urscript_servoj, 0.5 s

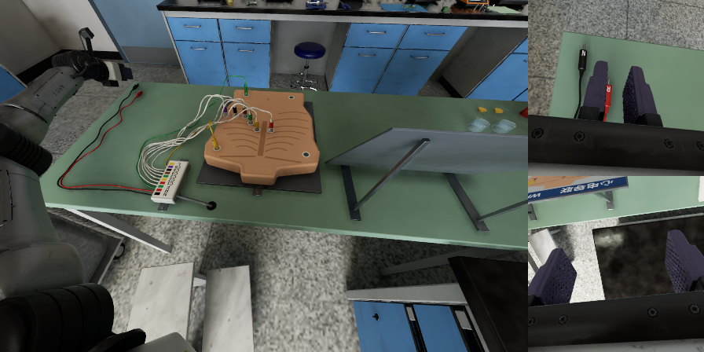R joints 127 41 -82 50 -80 108 -14, 584 -397 399, 37 21 -91, 50 -87 0, 94. L joints 105 81 -102 48 -79 34 -13, 516 869 94, 77 38 -51, 43 -90 -1, 20. Torso joints 90. Camera 220 39 428, 47 31 -83, 55 -84 0
servoj([2.2155, 0.7082, -1.4285, 0.8701, -1.3958, 1.8926, -0.2401]) # right
rq_move(0) # right
servoj([1.8242, 1.4151, -1.7836, 0.8399, -1.3742, 0.5979, -0.2349]) # left
rq_move(201) # left
set_torso([0.090])

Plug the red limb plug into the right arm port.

servoj([2.2154, 0.7089, -1.4283, 0.8713, -1.3956, 1.8924, -0.2395]) # right
servoj([1.7181, 1.4203, -1.7945, 0.8420, -1.2854, 0.5000, -0.2535]) # left
